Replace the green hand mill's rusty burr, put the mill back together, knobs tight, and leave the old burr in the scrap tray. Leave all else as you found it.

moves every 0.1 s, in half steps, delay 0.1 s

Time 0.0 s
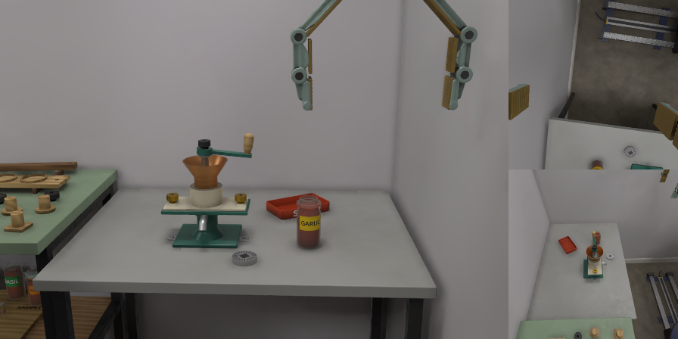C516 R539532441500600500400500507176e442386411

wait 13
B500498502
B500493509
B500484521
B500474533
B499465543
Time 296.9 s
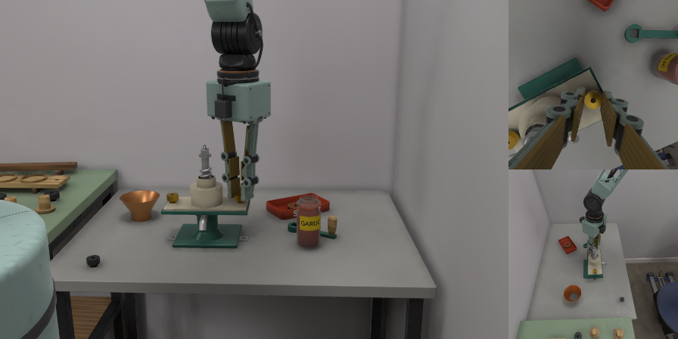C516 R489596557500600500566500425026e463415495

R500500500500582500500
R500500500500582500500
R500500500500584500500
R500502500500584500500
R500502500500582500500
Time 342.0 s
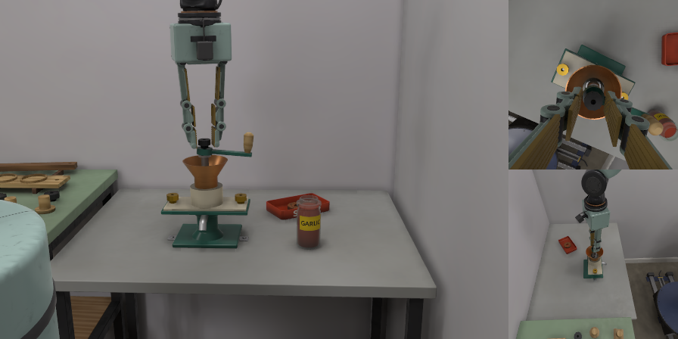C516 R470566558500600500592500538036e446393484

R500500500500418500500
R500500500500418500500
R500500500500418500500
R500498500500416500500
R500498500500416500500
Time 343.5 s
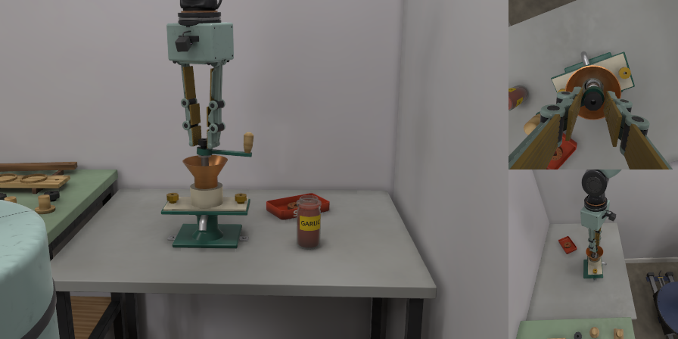C516 R470566558500600500405500532036e446393484

R500500500500416500500
R500500500500418500500
R500500500500418500500
R502500499500416500500
R500500500500416500500
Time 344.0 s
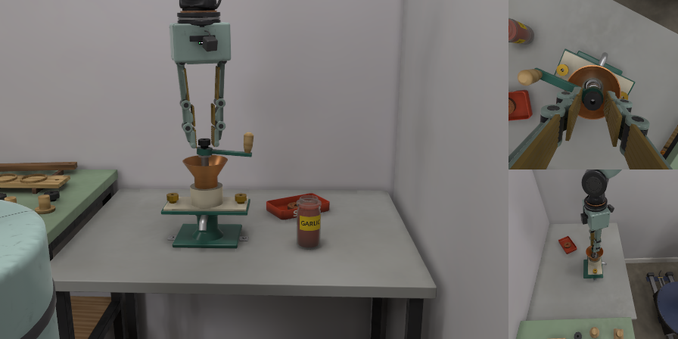C516 R470566558500600500411500455036e446393483

R500498500500418500500
R500500500500418500500
R500500500500416500500
R500500500500418500500
R500500500500418500500
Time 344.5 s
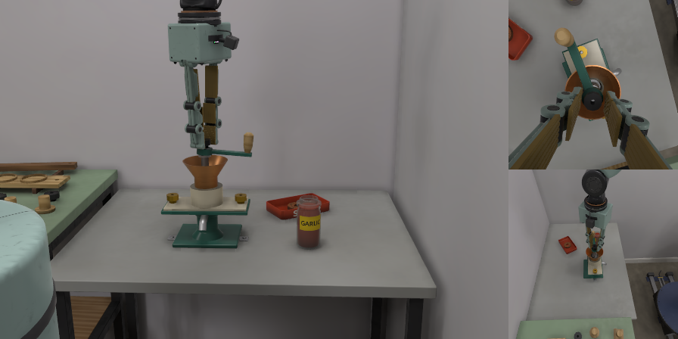C516 R470566558500600500461500408036e446393483

R500500500500416500500
R500500500500416500500
R500500500500418500500
R500500500500418500500
R500500500500418500500
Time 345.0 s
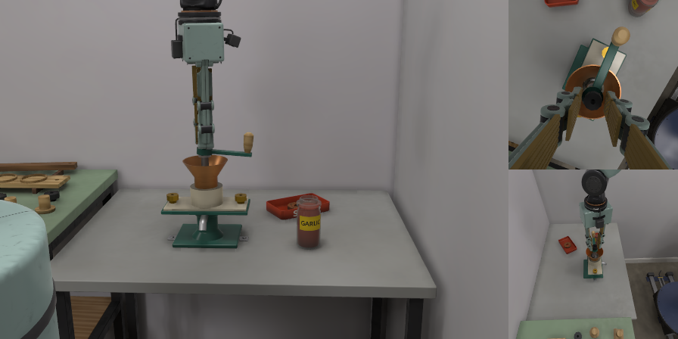C516 R470566558500600500537500407036e446393483

R500500500500418500500
R500500500500416500500
R500500500500432500500
R500500500500466500500
hold
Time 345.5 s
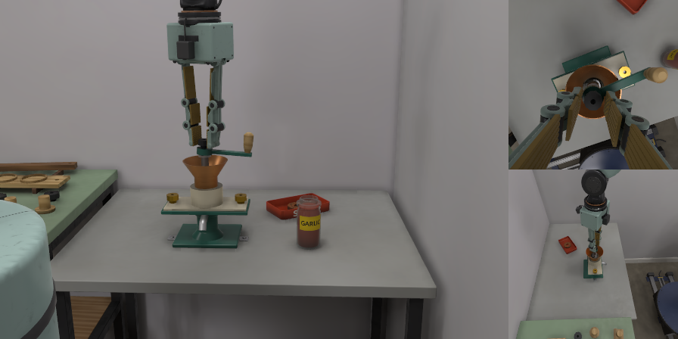C516 R470566558500600500588500452036e446393483

hold
R500500500500500500464
hold
hold
hold
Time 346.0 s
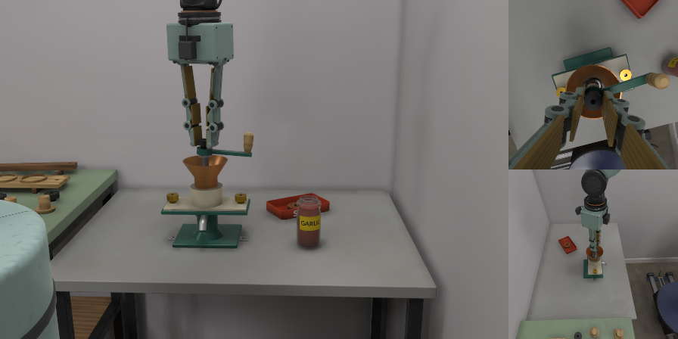C516 R470566558500600500588500453025e446393484

hold
hold
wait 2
R500500500500536500500
R500500500500570500500
R500500500500584500500
